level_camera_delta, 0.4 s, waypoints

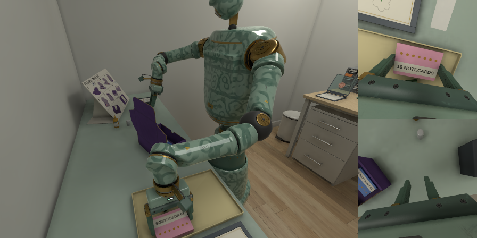R -162 378 922, -25 96 -8, -33 0 94, 35. L -26 494 295, 8 98 -16, -93 1 -36, 104. Base. Camera 1314, 0 46 89, 100 1 0

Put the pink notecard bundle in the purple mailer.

R500500500 L503446506501505500495 B500500500
